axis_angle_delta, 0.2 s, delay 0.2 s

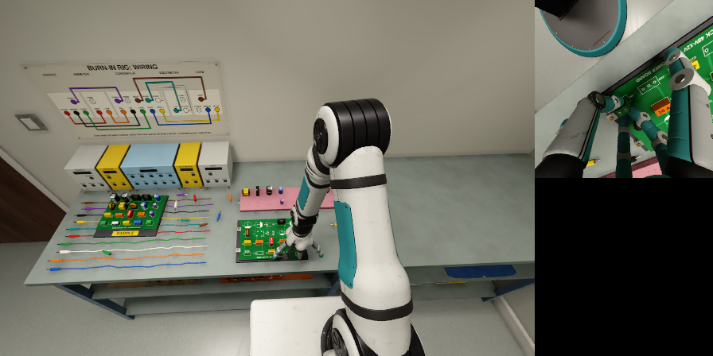R 416 50 39, 0 0 -100, 100 1 0, 10, tips 0 -14 146, 89 -29 145, 7 10 146, -7 10 146, -92 -30 144. Base. Camera 20 184 921, 66 -3 -75, -4 -100 0

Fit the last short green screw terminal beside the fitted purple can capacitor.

position: 0.1 0.0 -0.8; rotation: 0.22 -0.94 0.27 0.1; gripper: 0.0; thumb: 0.0 1.1 -0.7; index: 0.0 0.0 0.0; middle: -0.4 -0.9 -0.5; ring: 0.4 -0.9 -0.5; little: -0.1 0.0 -0.1
base: 0.0 0.0 0.0
